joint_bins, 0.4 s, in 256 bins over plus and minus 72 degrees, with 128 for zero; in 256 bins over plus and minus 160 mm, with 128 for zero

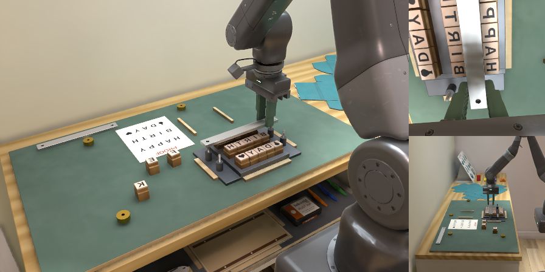R joints 5 37 100 0 43 -95, 483 -101 77, 0 0 -100, 100 1 0, 23. Torso joints 482. Base. Camera -143 423 528, 74 -42 -52, -51 -86 -3

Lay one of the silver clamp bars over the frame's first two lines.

128 130 129 128 125 128 0 128 128 128 128
